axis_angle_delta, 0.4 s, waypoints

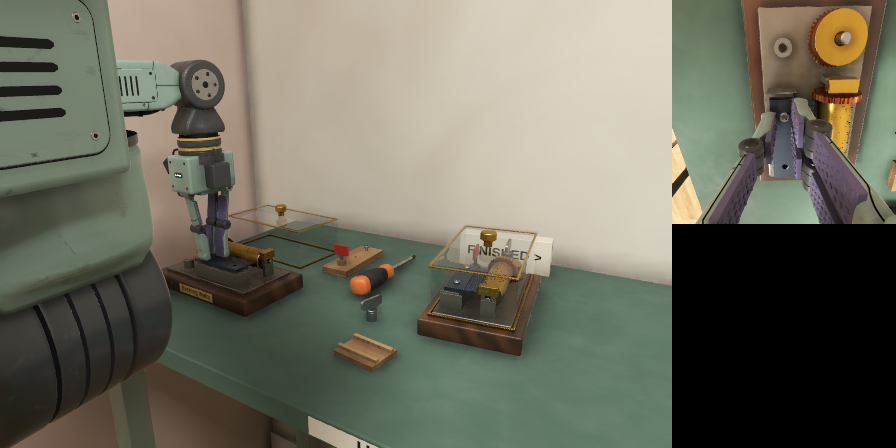R 629 254 898, 0 0 -100, 99 -16 0, 13. Base. Camera 80 -282 1143, 84 47 -28, 48 -88 -3

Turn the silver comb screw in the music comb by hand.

position: -0.3 0.1 0.0; rotation: 0.00 0.00 -1.00 31.6; gripper: 0.7
base: 0.0 0.0 0.0
